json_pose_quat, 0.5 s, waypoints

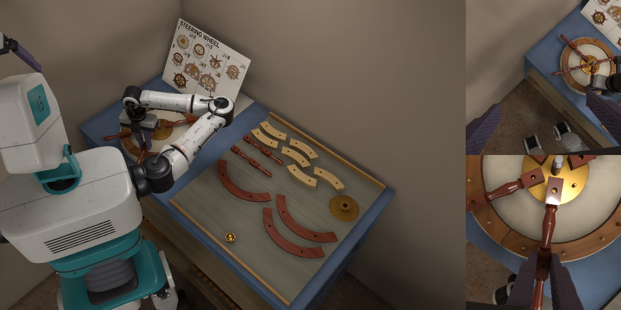R 373 -250 101, 0 0 -100, -58 -81 0, 19. L 417 51 529, 27 -25 -93, -23 -95 19, 128. Base. Camera -639 -185 1311, 55 -24 -80, -39 -92 0
{"right": {"position": [0.373, -0.250, 0.101], "rotation": [0.001, -0.952, 0.305, 0.000], "gripper": 0.019}, "left": {"position": [0.417, 0.051, 0.529], "rotation": [0.111, 0.977, -0.102, 0.150], "gripper": 0.128}, "base": [0.000, 0.000, 0.000]}

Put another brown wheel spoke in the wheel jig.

{"right": {"position": [0.373, -0.250, 0.091], "gripper": 0.000}, "left": {"position": [0.417, 0.052, 0.529]}}
